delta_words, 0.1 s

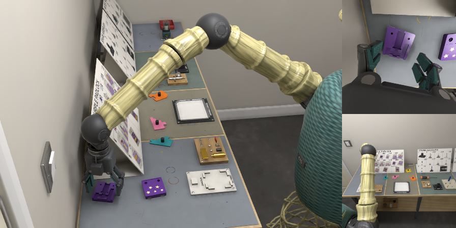R -220 880 885, 0 100 0, 99 0 -14, 86. Base. Camera 930, 0 56 83, 100 1 0

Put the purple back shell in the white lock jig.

R left 7 down 19 away 7 tipaway 0 close 3 B500500500
